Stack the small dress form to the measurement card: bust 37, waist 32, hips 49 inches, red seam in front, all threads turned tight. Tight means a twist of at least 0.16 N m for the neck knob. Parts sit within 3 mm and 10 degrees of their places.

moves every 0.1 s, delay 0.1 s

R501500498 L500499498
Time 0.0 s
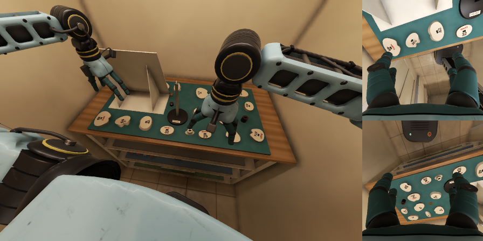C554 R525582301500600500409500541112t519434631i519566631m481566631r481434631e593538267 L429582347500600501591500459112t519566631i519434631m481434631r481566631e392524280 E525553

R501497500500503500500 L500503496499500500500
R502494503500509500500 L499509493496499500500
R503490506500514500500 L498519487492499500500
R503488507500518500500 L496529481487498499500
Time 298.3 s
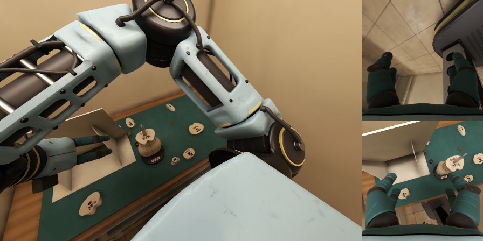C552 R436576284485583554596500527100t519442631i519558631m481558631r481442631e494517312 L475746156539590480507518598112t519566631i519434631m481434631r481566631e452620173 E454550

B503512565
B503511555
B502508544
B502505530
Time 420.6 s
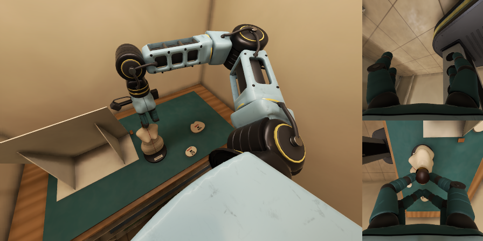C552 R470592322500600500458500591018t519483630i519517631m481505626r481494626e544536342 L475746156539590480507518598112t519566631i519434631m481434631r481566631e452620174 E454550

R501499486500578500500e497491498 Le499500499
R498500487500579500500e494492498
R496500488500579501500e492490497
R493499489500579500500e490489497
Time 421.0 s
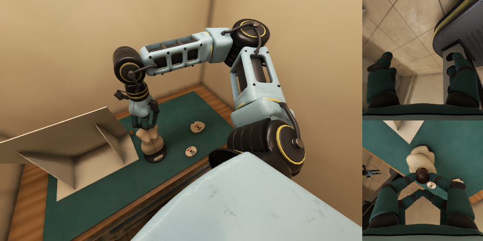C552 R470591319500600500541500591018t519483630i519517631m481505626r481494626e543533341 L475746155538590480507519598112t519566631i519434631m481434631r481566631e452620174 E454550

R492499491500578501500e489488496
R490499493499578501500e489489496
R489500496500578501500e488488495
R489499498500579500500e488488495
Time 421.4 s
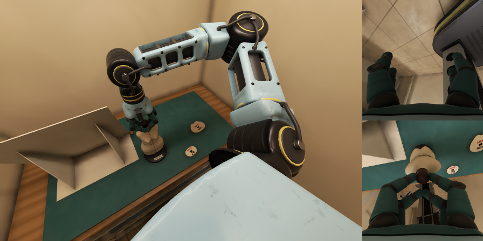C552 R467592316500600500596500527018t519483630i519517631m481505626r481494626e540529340 L475746155539590480507519598112t519566631i519434631m481434631r481566631e452620173 E454550

R489500501500579500500e488488495
R489499504500578500500e490489495
R491499506500578501500e492489495
R493499508500578501500e494490495
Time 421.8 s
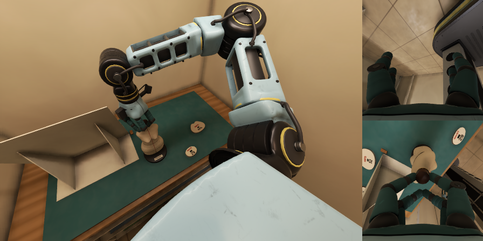C552 R464592317501600500583500444018t519483630i519517631m481505626r481494626e536526338 L475746155539590480507518598112t519566631i519434631m481434631r481566631e452620173 E454550

R495499510500579501500t500518493i500471486e497490495
R497500511500579500500e498490495
R500500511500578500500e500490494
R502500511500578500500e502490494
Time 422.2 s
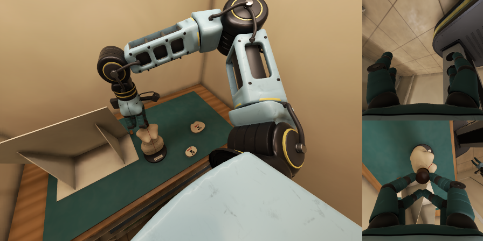C552 R462592321500600500500500400018t519483630i519517631m481505626r481494626e535522336 L475746155539590480507518598112t519566631i519434631m481434631r481566631e452620174 E454550

R505500510500576500500e505490494
R506499509501569500500
R507499506500557500500t500514495i500478490m500489494r500511494
R505499504501538500500t500505498i500492497m500496498r500504498
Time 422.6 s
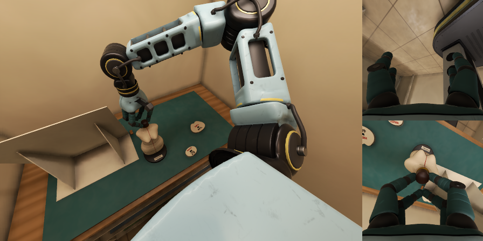C552 R463591324500600500435500424018t519483630i519517631m481505626r481494626e536519335 L475745155538590480507519598112t519566631i519434631m481434631r481566631e451620173 E454550

R503498501t500499500i500501500m500501500r500499500
Rt500497500i500503500m500503500r500497500
R501498499500500500500t500495500i500504500m500505500r500495500
R499499498500487500500t500493500i500506500m500512502r500488502
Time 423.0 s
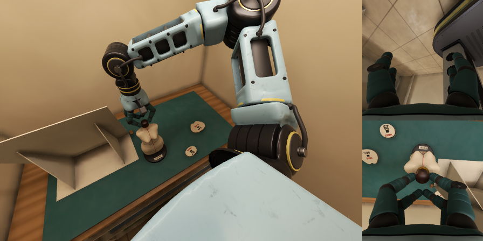C552 R463591324500600501418500442025t519479630i519520631m481508627r481491627e537517334 L475745156539590480507518598112t519566631i519434631m481434631r481566631e451620173 E454550

R498499496500472500500t500496500i500504500m500513503r500487503
R496500493500453500500m500512503r500489503
R495500491500438500500m500508502r500493502
R496500489500429500500t500501501m500505502r500495502e495509505
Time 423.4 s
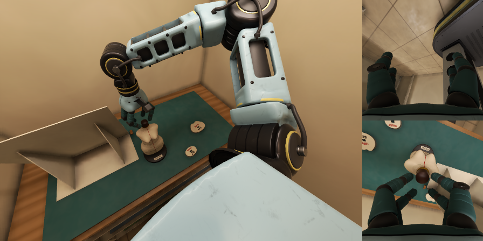C552 R462591323500600500441500419033t519475630i519524631m481521629r481479630e536519335 L475745156539590480507518598112t519566631i519434631m481434631r481566631e451620173 E454550

R498499488500425500500e496508505
R501499487500423500500e498508504
R504499487500422500500e501509505
R506500488500422500500e503510505
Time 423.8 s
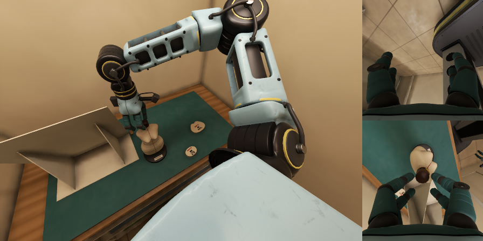C552 R462591320500600500520500402032t519476631i519524631m481524631r481476631e535522337 L475746156539590480507518598112t519566631i519434631m481434631r481566631e452620173 E454550

R508500489500423500500e505511506
R510500491500423500500e507511506
R512500493500423500500e509511505 Le500500501
R513499496500423500500
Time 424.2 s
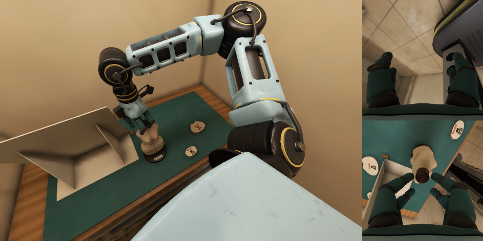C552 R464591316500600500592500461032t519476631i519524631m481525631r481476631e537526339 L475746156539590480507518598112t519566631i519434631m481434631r481566631e452620174 E454550

R513499498500422500500
R513499501500422500500
R512500504500422500500e512511504
R512500506500423500500e512510503
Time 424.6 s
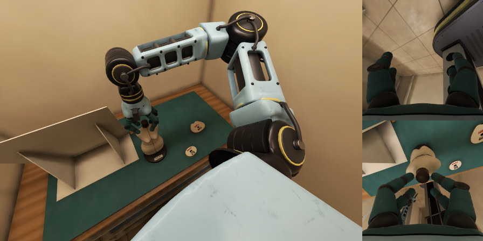C552 R468591316500600500594500535032t519476631i519524631m481525631r481476631e540529340 L475746156539590480507518598112t519566631i519434631m481434631r481566631e452620174 E454550

R510500508501423500500e511508502
R508500509501423500500
R505499510500422500500
R502499511500422499500
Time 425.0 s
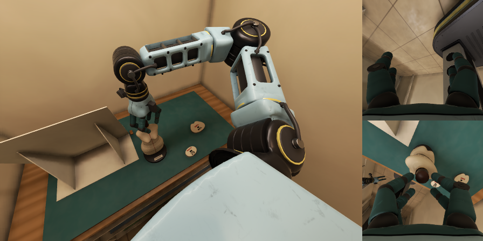C552 R471591319500600500525500597032t519476631i519524631m481525631r481476631e544533341 L475746156538590480507518598112t519566631i519434631m481434631r481566631e452620174 E454550

R500499512500424500500e502508502
R498500510500432500500e499504501
R498500507500444500500t500507500i500495500m500494500r500506500
R498501504501463500500t500512500i500489500m500488500r500512500
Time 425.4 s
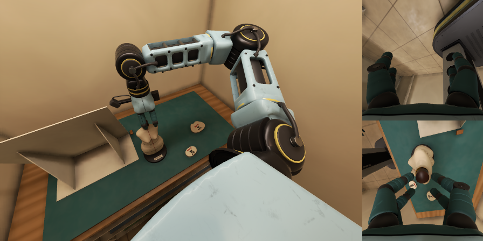C552 R470591323500600500450500587030t519477631i519523631m481523631r481477631e544536342 L475746155539590480507519598112t519566631i519434631m481434631r481566631e452620173 E454550

R499501501501480500500t500506500i500489500
Rt500500499i500495500m500495500r500505500
Rt500506498i500495498m500496498r500504498
Rt500514495i500484493m500487494r500513494
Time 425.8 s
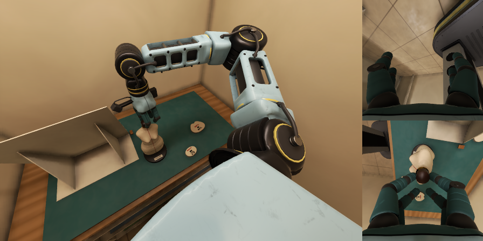C552 R470591324500600500436500577021t519481631i519519632m481514631r481486631e544536342 L475746156538590480507518598112t519566631i519434631m481434631r481566631e452620173 E454550

R501500499t500520492i500474487m500477488r500523488
Rt500521490i500470485m500478487r500523487
Rt500520491m500483490r500517490
hold
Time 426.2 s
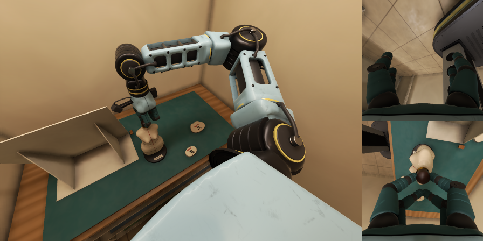C552 R470592323500600501436500577018t519484631i519518631m481505627r481495627e544536342 L475746156538590480507518598112t519566631i519434631m481434631r481566631e452620174 E454550

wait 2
R502499498500512500500t500523489i500466481m500480487r500520487
R503499496500527500500t500525488i500464479m500477485r500523485
R504499493500545500500i500463478r500524484
R503500491500559500500m500477484e501495499
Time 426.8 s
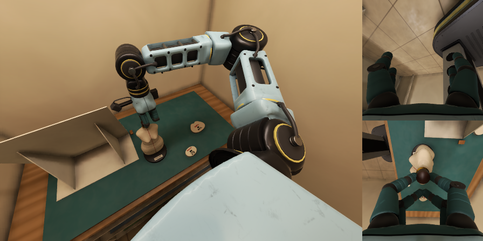C552 R471592323500600501455500589017t519484631i519518631m481505627r481495627e544536342 L475746156539590480507518598112t519566631i519434631m481434631r481566631e452620174 E454550

R502500489500567501500e500492498
R501500488500570501500e498490497
R499500490500564501500
R498499492499554500500
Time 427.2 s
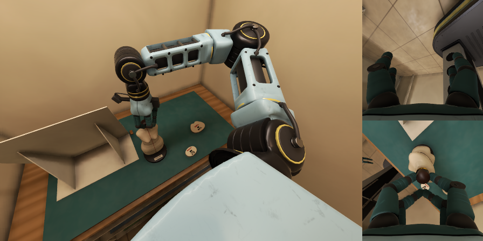C552 R471592319500600501526499596017t519484631i519518631m481505627r481495627e544533341 L475746156539590480507518598112t519566631i519434631m481434631r481566631e452620174 E454550

R498499494499540500500
R499499496500529500500
R500499497500522500500
R500499497500520500500
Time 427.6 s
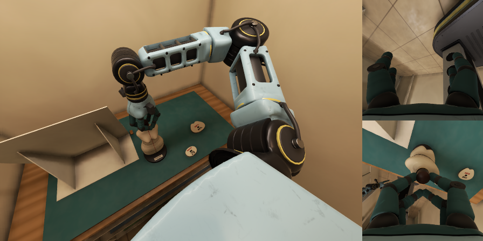C552 R470592318500600500559500581017t519484631i519518631m481505627r481495627e543532341 L475746156539590480507518598112t519566631i519434631m481434631r481566631e452620174 E454550

R499500497500519500500
R499500497500519501500
R500499498500515501500
R500499498500511500500
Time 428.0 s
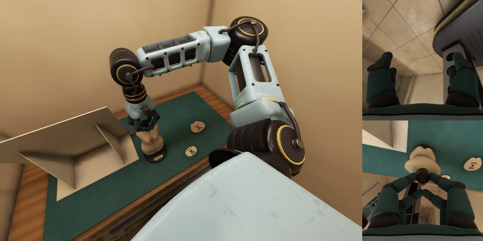C552 R469592317500600500575500566017t519484631i519518631m481505627r481495627e542532341 L475746156539590480507518598112t519566631i519434631m481434631r481566631e452620173 E454550

R501499499500508500500
R501499499500507500500
R501499499500507500500
R501499499500506500500
